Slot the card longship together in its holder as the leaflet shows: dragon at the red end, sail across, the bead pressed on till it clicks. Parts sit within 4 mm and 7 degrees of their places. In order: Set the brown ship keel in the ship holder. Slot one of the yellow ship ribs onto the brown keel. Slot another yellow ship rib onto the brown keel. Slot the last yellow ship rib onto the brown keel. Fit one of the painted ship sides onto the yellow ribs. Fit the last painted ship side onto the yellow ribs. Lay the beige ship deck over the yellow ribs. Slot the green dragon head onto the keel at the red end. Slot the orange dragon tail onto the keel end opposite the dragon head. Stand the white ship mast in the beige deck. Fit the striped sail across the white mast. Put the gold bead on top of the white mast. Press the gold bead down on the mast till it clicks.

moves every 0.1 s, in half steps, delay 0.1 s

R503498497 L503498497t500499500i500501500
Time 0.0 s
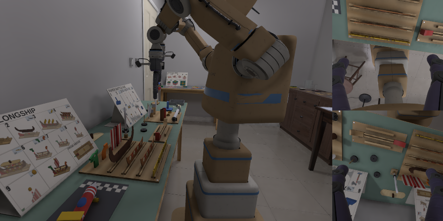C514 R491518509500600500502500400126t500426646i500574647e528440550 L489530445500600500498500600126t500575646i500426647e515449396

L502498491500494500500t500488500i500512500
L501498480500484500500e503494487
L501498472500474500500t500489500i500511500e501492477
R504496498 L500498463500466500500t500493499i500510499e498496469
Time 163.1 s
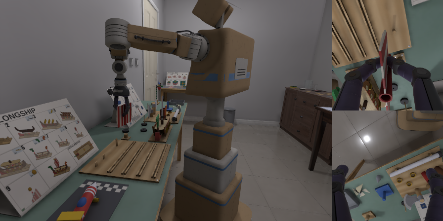C514 R568527618500600500437500422126t500426646i500574647e620443623 L447559474500600500412500547000t500504645i500492646e456471425

L546458548500538500500e492460543
L546460548500538497500e493458547
L547460549500538497500e495458551
L547462549501538498500
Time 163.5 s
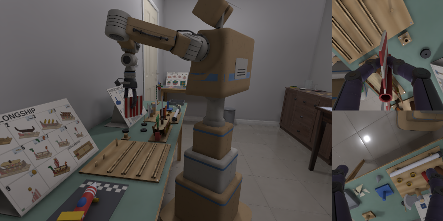C514 R568527618500600500437500422126t500426646i500574647e621444623 L456551484500600500428500569000t500504645i500492646e455462435

L546464548500536500500
L546464548500538500500e503460558
L546464548501538498500e510452556
L545464549501538498500
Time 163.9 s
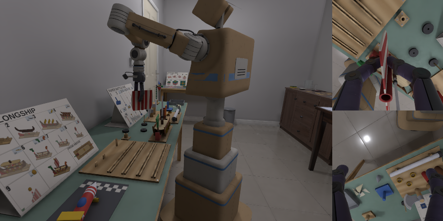C514 R568527618500600500437500422126t500426646i500574647e621443623 L466544494499600500449500586000t500504645i500492646e456454446

L545466549500538497500
L546466548500538497500
L546464548501538498500
L546466548500538500500
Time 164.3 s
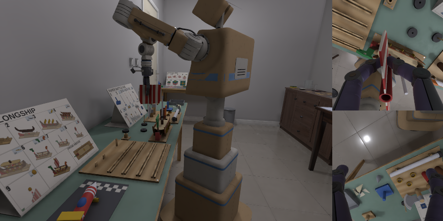C514 R568527618500600500437500422126t500426646i500574647e621443623 L475537504500600499475501597000t500504645i500492646e459447457

L546466548500538500500
L546466548501538498500e526470549
L544466546501536498500
L540468540500532500500
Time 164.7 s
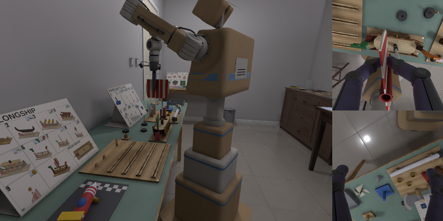C514 R568527619500600500437500422126t500426646i500574647e621443623 L485530515500600499503501600000t500504645i500492646e465441468

L530474529500526500500
L518484519501516498500
L509492508501508498500
L503496500
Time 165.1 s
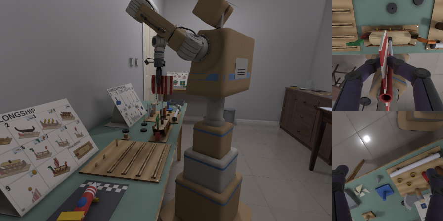C514 R568527619500600500437500422126t500426646i500574647e621443623 L490527520500600499516501599000t500504645i500492646e468439473

hold
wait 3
L500500494
L498500493
L498498496
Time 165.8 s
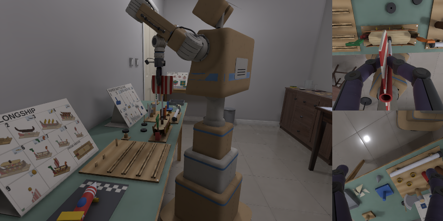C514 R568527619500600500437500422126t500426646i500574647e621444623 L490527519500600499516501599000t500504645i500492646e468439472

hold
hold
L506498502499502502500
L509500508497504503500
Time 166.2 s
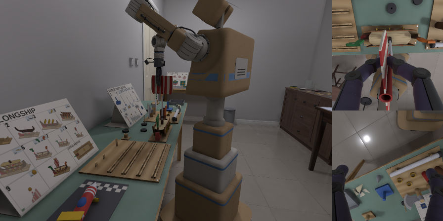C514 R568527619500600500437500422126t500426646i500574647e621444623 L489527519500600499516501599000t500504645i500492646e469438473

L509504508496504502500
L507506504497504500500
L503506500
L501506498
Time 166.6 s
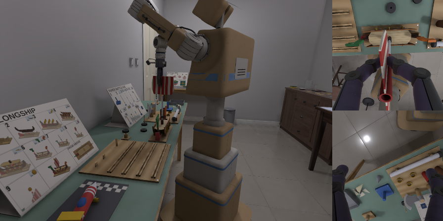C514 R568527619500600500437500422126t500426646i500574647e621443623 L491528521499600497519503598000t500504645i500492646e470439477

hold
hold
hold
L501500496502500501500
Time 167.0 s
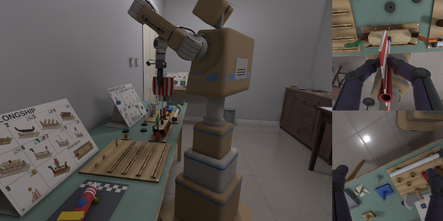C514 R568527619500600500437500422126t500426646i500574647e621443623 L491529521499600497519503598000t500504645i500492646e470439477

L501504496
L501506496
L501508496
L500508497
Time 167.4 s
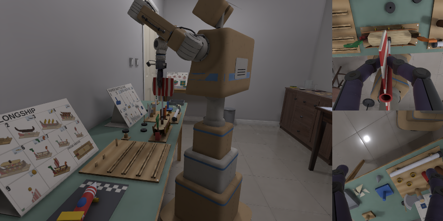C514 R568527619500600500437500422126t500426646i500574647e621443623 L491531521498600497519503598000t500504645i500492646e469440478

L500508497
L500508497
L501508496
L501506496
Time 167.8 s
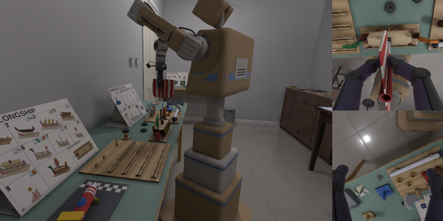C514 R568527619500600500437500422126t500426646i500574647e621443623 L491533521498600497519503598000t500504645i500492646e469441478

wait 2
L500498497
hold
L500504497
L500516497
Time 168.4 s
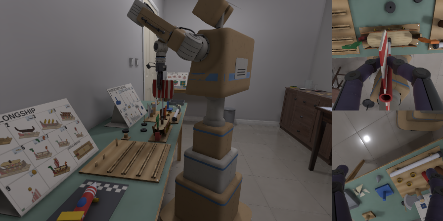C514 R568527619500600500437500422126t500426646i500574647e621443623 L491534521498600497519503598000t500504645i500492646e468442479

L500532497
L500544497
L500550497
L500552497500502500500
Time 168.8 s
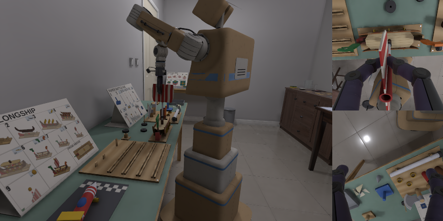C514 R568527619500600500437500422126t500426646i500574647e621443623 L491543521499600497519503598000t500504645i500492646e466448482

L500554497
L500554497501500498500e493536518
L498552499
L497552497t500482490i500530482
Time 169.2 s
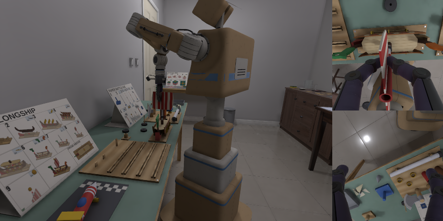C514 R568527619500600500437500422126t500426646i500574647e621443623 L490554521499600497520503598000t500504645i500492646e465456486

L500544497500500500500
L501532496
L500516497
hold
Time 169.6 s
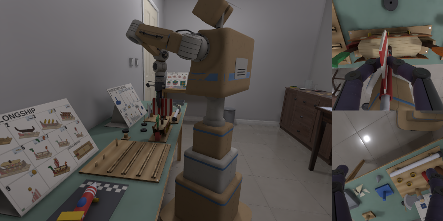C514 R568527619500600500437500422126t500426646i500574647e621443623 L490562522499600497520503598000t500505645i500492646e464461488

hold
L501498496
hold
Lt500490495i500516492
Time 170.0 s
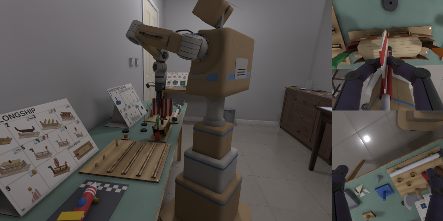C514 R568527619500600500437500422126t500426646i500574647e621443623 L490562521499600497520503598000t500505645i500492646e464461488

Lt500501500i500501500
Lt500502500i500498500
Lt500504500i500496500
Lt500512500i500490500
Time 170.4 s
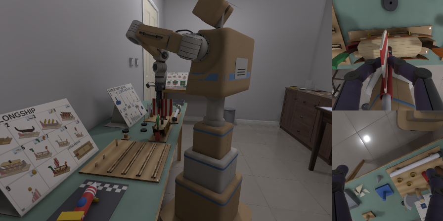C514 R568527619500600500437500422126t500426646i500574647e621443623 L490562521499600497520503598001t500507646i500490646e464461488

Lt500515500i500487500
Lt500510500i500492500
hold
hold
